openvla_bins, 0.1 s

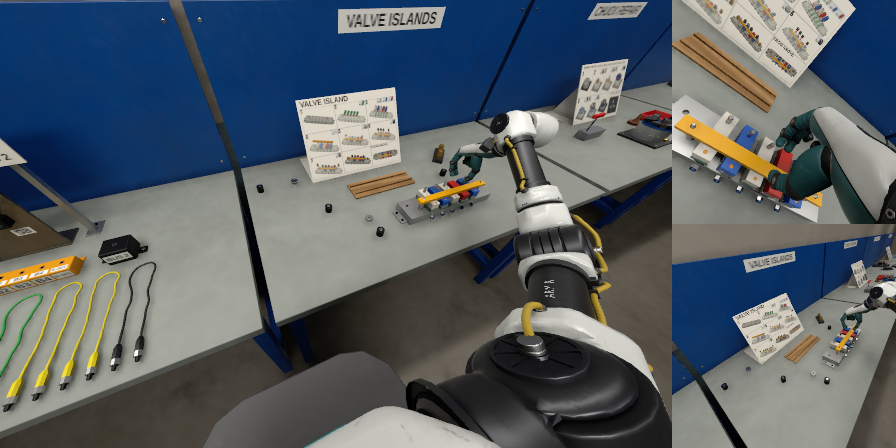R 404 -156 730, -1 67 74, -37 -69 62, 31, tips 15 24 124, 23 70 125, 7 70 125, -10 40 66, -21 39 60. Base. Head -23 46. Camera 571, 1 -67 -74

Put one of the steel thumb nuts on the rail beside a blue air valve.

128 128 128 128 128 128 82 128 128 128 128 128 128 128 128 128 128 128 128 128 128 128 128 127 130 128 128
